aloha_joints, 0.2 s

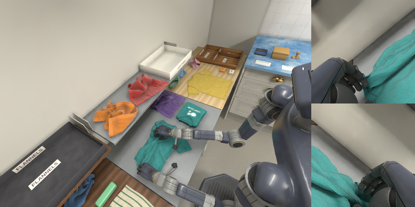R joints -29 23 0 73 -34 -37 37, 620 30 37, 47 6 -88, 87 13 47, 26, tips 15 26 124, 21 67 125, 4 67 125, -12 68 122, -28 70 109. L joints 52 8 -40 95 27 -42 -25, 560 266 35, 42 -3 -91, -90 7 -42, 26, tips 15 -26 124, 21 -67 125, 4 -68 125, -12 -68 122, -28 -70 109. Torso joints 579. Base. Camera 250 497 978, 43 -56 -71, -84 -54 -8
[0.916, 0.132, -0.697, 1.657, 0.469, -0.729, -0.431, 0.27, 0.015, -0.026, 0.124, 0.021, -0.067, 0.125, 0.004, -0.068, 0.125, -0.012, -0.068, 0.122, -0.028, -0.070, 0.109, -0.515, 0.406, -0.006, 1.269, -0.585, -0.652, 0.651, 0.27, 0.015, 0.026, 0.124, 0.021, 0.067, 0.125, 0.004, 0.067, 0.125, -0.012, 0.068, 0.122, -0.028, 0.070, 0.109, 0.579, 0.000, 0.000, 0.000]

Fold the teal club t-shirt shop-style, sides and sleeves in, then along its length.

[0.908, 0.146, -0.693, 1.683, 0.443, -0.777, -0.394, 0.31, 0.015, -0.025, 0.124, 0.021, -0.069, 0.125, 0.004, -0.069, 0.125, -0.012, -0.070, 0.122, -0.028, -0.071, 0.109, -0.513, 0.421, -0.009, 1.295, -0.540, -0.716, 0.608, 0.31, 0.015, 0.024, 0.124, 0.021, 0.069, 0.125, 0.004, 0.069, 0.125, -0.012, 0.070, 0.122, -0.028, 0.072, 0.109, 0.580, 0.000, 0.000, 0.000]
